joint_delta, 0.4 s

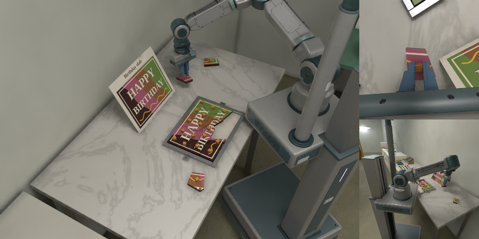R joints 0 66 65 91 -56 70 -113, 479 342 82, -13 -3 -99, -17 99 -1, 12. Torso joints 591. Base. Camera -635 915 1124, 61 -30 -73, -44 -90 0

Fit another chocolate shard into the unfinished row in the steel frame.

R533462549709448472406499
